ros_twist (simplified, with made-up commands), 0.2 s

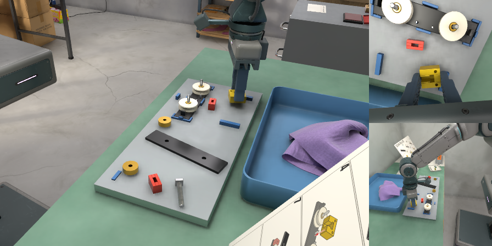R 613 319 48, 0 0 -100, -52 85 0, 31. Camera 844 -314 394, -41 73 -55, 86 51 3

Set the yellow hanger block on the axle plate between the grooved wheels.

twist: {linear: {x: -0.051, y: -0.026, z: 0.051}, angular: {x: 0.00, y: -0.01, z: -1.22}}
gripper: {position: 0.020}
